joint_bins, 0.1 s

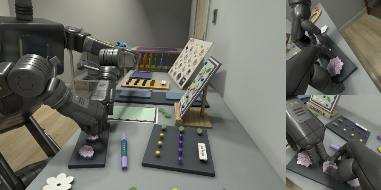R joints 78 45 -63 88 92 -62 4, 570 -147 42, -20 27 -94, 79 61 1, 2, tips 16 38 123, 15 67 125, 6 44 70, -10 41 63, -22 40 57. L joints 83 18 -75 91 71 -60 5, 523 -77 24, 3 -5 -100, -42 91 -6, 67, tips 15 -6 125, 24 -88 125, 6 -88 125, -10 -40 66, -22 -39 59. Torso joints 181. Base. Camera 956 -508 325, -50 80 -32, 84 54 3

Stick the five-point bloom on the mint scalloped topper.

128 128 128 128 128 128 128 11 128 128 128 128 128 128 128 128 128 128 128 129 128 128 128 128 128 128 128 128 128 128 178 128 128 128 128 128 128 128 128 128 128 128 128 128 128 128 128 128 128 128
